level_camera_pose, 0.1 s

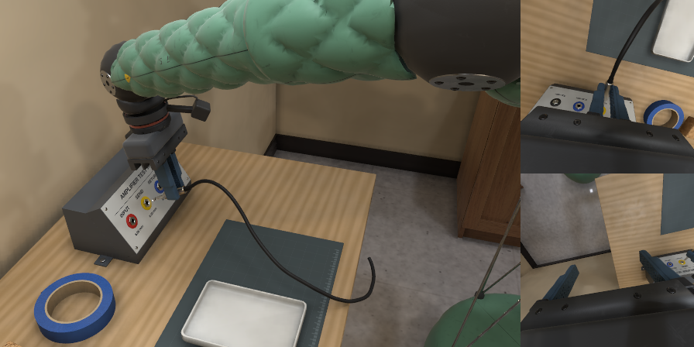R 57 327 900, 0 100 0, -30 0 -95, 110. L -146 495 657, 20 98 -6, -30 0 -95, 12. Camera 601, 0 58 82, 100 1 0
R514582475500600500470500405110 L463624414520598494470500405012

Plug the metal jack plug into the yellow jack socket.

L462625414522597493471500404000
